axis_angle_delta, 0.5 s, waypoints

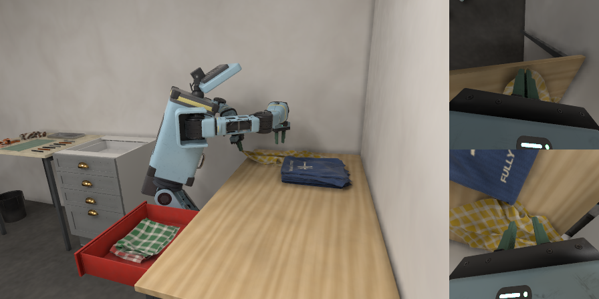R 576 12 988, 0 5 -100, -98 -19 -1, 33. L 380 230 899, 28 17 -94, 64 69 32, 2. Base. Camera -40 -1550 1448, 16 94 -29, 98 -18 -5

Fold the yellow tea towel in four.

right position: 0.3 0.3 -0.1; rotation: 0.00 0.00 1.00 1.0
left position: -0.5 0.1 0.1; rotation: 0.92 0.36 -0.15 0.2; gripper: 0.0
base: 0.0 0.0 0.0
